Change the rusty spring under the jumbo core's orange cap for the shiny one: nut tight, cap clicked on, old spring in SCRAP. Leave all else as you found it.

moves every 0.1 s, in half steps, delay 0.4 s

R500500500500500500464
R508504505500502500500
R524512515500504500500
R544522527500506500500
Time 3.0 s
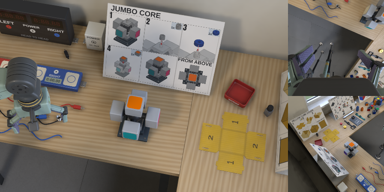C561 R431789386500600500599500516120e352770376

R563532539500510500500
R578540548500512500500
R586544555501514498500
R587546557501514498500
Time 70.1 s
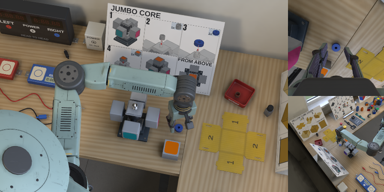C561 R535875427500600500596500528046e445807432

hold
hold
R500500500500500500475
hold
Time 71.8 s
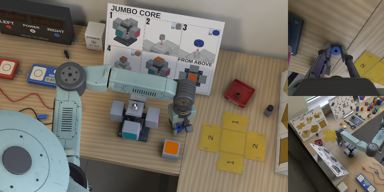C561 R536879426500600500596500528028e445809432

R480398502499476502500
R468394502500474500500
R460402501500474500500
R444410503499474502500
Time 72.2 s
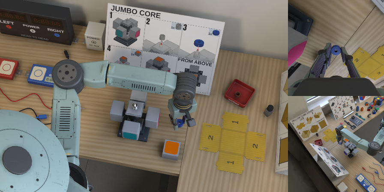C561 R535864427501600500592499539028e444800431

R431420504499476502500
R416434507499476502500
R407450506499474502500
R407472506499476502500
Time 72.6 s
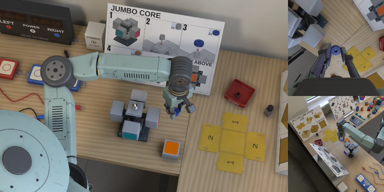C561 R528843427501600500583499556028e435789426

R409490507499478502500
R426508506499482502500
R448518503499488502500
R473524502499494502500
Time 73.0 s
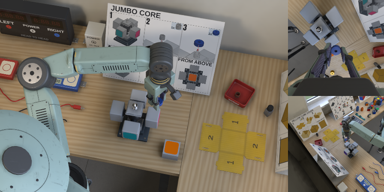C561 R510830428501600501571499570028e418784420

R490522501
R497514501
hold
hold
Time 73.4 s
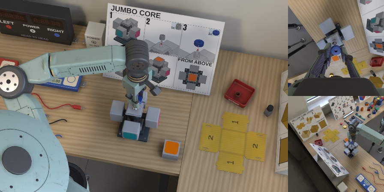C561 R496831429500600500563500578028e408786416

hold
R502506501
R502512501
R500514500
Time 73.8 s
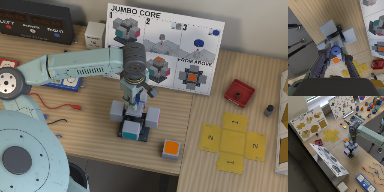C561 R495834429500600500563500578028e407787416

R500512500
R500512500
R500510500
R500506500
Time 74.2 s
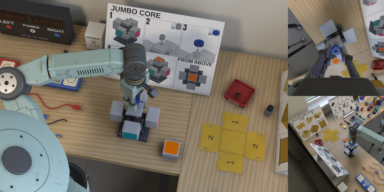C561 R496836429500600500563500578028e407787416

hold
hold
R500504500500540500500
R500504500500582500500
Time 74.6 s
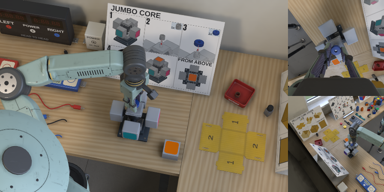C561 R495837429500600500563500578028e407788416

R500504500500600500500
R500504500500604500500e502520508
R500504500500604500500e499506502
R500504500500604500500e501508503
R502504501500604500500e500500500
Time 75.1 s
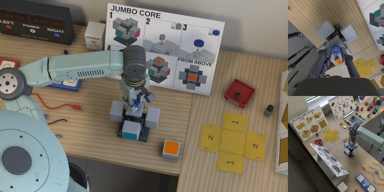C561 R495837429500600500587500550028e408794419

R500504500500604500500e500500500
R501504503500604500500e497496498
R501504503500604500500
R501504503500602500500e505526510
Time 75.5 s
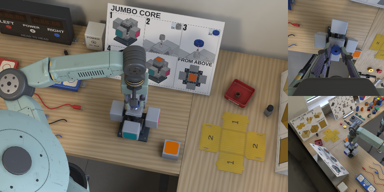C561 R496837429500600500598500478028e408795419

R501504503500598500500
R501504503500564500500
hold
hold
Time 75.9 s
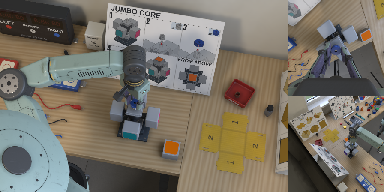C561 R496837429500600500557500418028e408797420

hold
R501504503500500500511
hold
hold
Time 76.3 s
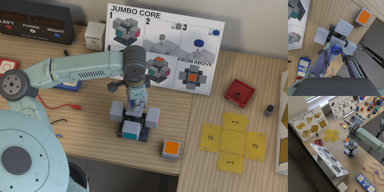C561 R496837429500600500523500403028e409800421

hold
hold
hold
R500500500500476500500
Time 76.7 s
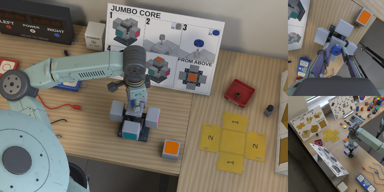C561 R496838429500600500523500403039e409800421

R500500500500432500500
R500500500500398500500
R500498500500386500500e492448479
R500498500500388500500
R498498499500384500500
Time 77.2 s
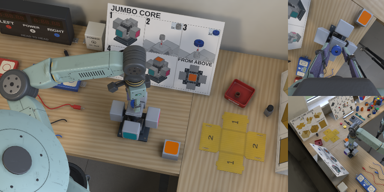C561 R496838429500600500535500406039e408798421

R498500499500386500500e497480489
R500500500500386500500e497488493
R502500501501386498500e498500499
R500498500500386500500e497496498
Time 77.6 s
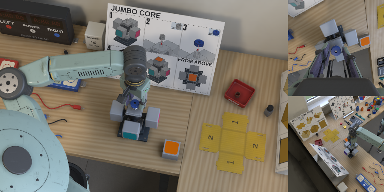C561 R496838429500600500592500462039e407788416

R498500499498386499500e499504502
R500500500500386500500e498494496
R500500500500388500500e500500500
R500500500500386500500e500502500
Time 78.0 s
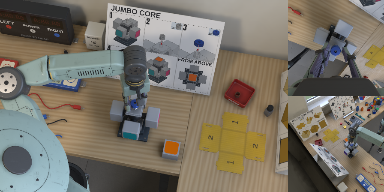C561 R496838429500600500590500543039e407786415

R500500500500384500500e500500500
R500500500500388500500e501506503
R500498500500386500500e500498500
R500500500500388500500e500500500
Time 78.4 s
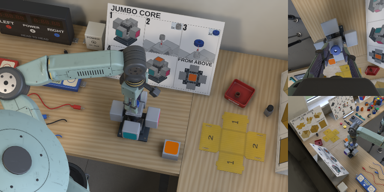C561 R496838429500600500528500596039e407786415

R500500500500384500500e499496497
R500500500500386500500e499504502
R498500499500386500500e499504502
R500500500500388500500e499504502
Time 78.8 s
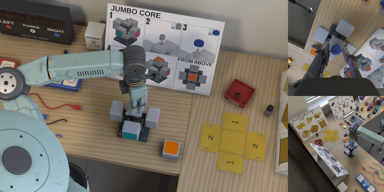C561 R496838429500600500448500586039e407786415

R500500500500386500500e501496498
R500500500500384500500e501496498
R500500500500386500500e501504503
R500500500500386500500e501496498
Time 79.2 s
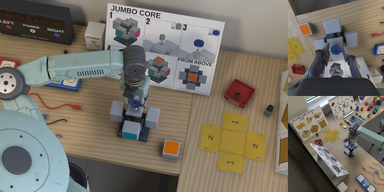C561 R495838429500600500402500520039e407786415

R500498500500388500500e500486493
R500498500500386500500e499490494
R500500500498410499500
R500502500498454499500
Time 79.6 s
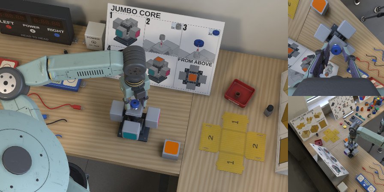C561 R496838429500600500420500440039e407786415

hold
hold
R500500500500502500479
hold
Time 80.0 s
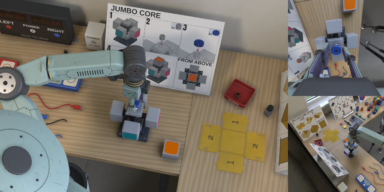C561 R496837429500600500477500403039e406783414

hold
hold
hold
hold
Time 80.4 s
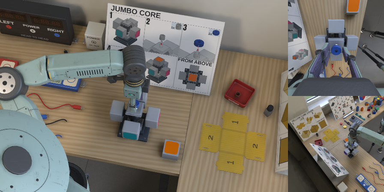C561 R496837429500600500479500402035e406783414

hold
hold
R502500501502524501500
R502500501502568501500
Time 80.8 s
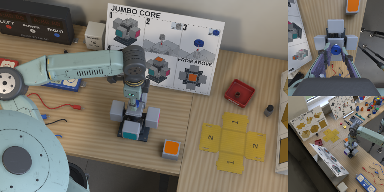C561 R495837429500600500479500402028e406783414

R502500501500602500500e501550524
R502500501501614498500
R502500501501614498500
R502500501500616500500e503524511
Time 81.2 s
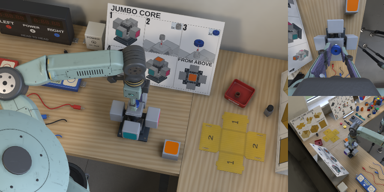C561 R495837429500600500467500406028e407785415

R502500501500616500500e500518507
R502500501501614498500e498500499
R502500501498614499500e499506502
R502500501498616499500e499494497
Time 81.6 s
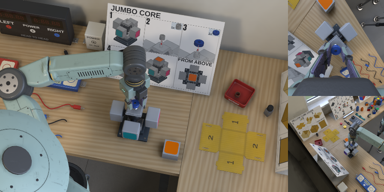C561 R495838429500600500408500460028e408794419

R502500501501612498500e499496497
R502500501501616498500e496492495
R502500501498614499500e499504502
R500500500500614500500e498498499
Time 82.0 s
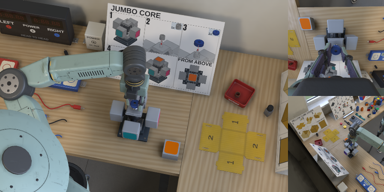C561 R495838429499600500409500540028e408795419

R500500500498614499500e499506502
R500500500498614499500e498500499
R500500500500614500500e502502501
R500500500500614500500e499494497
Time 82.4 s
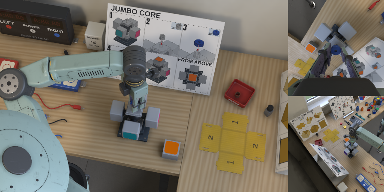C561 R495838429500600500469500595028e408794419

R500500500500616500500e499506502
R500500500500612500500e500500500
R500500500500612500500e502502501
R500500500500614500500e499494497
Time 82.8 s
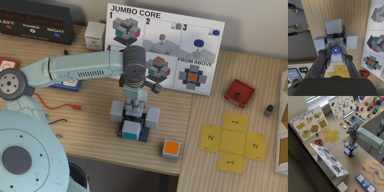C561 R496838429500600500550500587028e407794419

R500500500500616500500e501506503
R500500500500614500500e500498500
R500500500500614500500e502502501
R500500500500612500500e501498498
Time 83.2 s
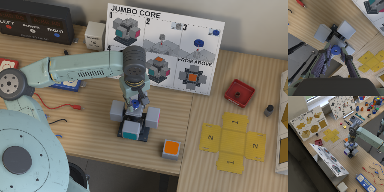C561 R496838429500600500598500522028e407795419

R500500500500614500500e502510504
R500500500500614500500
R500500500500590500500
R500500500500546500500
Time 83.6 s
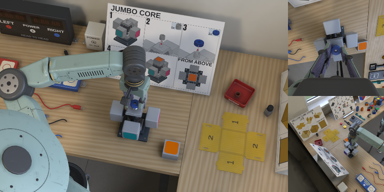C561 R496838429500600500581500442028e407795419

hold
hold
R500500500500500500511
hold
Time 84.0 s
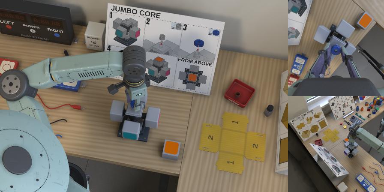C561 R496838429500600500525500403028e408800421

hold
hold
R500500500500492500500
R500500500500452500500
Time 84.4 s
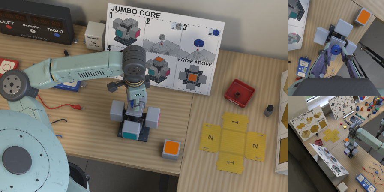C561 R496838429500600499523499403029e409800421

R500500500500412500500
R500500500500392500500e495450481
R500500500500386500500
R499498502500384500500
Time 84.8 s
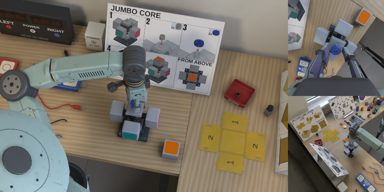C561 R496838429500600500529500404039e408799421

R499498502500386500500
R500500500500386500500e498482492
R500500500500384500500e499504502
R500500500500386500500e502502501
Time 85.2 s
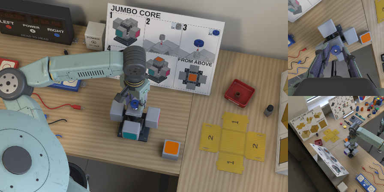C561 R496838429500600500588500453039e407789417

R502500501500386500500e498500499
R500500500500388500500e499496497
R500500500500386500500e499504502
R500500500500386500500e498494496
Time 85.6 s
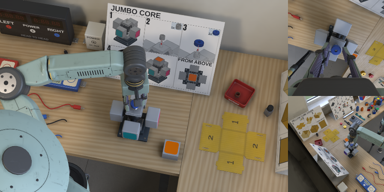C561 R495838429500600500594500534039e407786416

R500500500500386500500e498500499
R500500500500388500500e498500499
R500500500500386500500e496506502
R500500500500388500500e500508504
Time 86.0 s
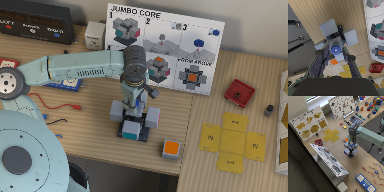C561 R496838429500600500538500592039e407786415

R500500500500384500500e500500500
R500500500500384500500e501496498
R500500500500384500500e499494497
R500500500500384500500e501506503
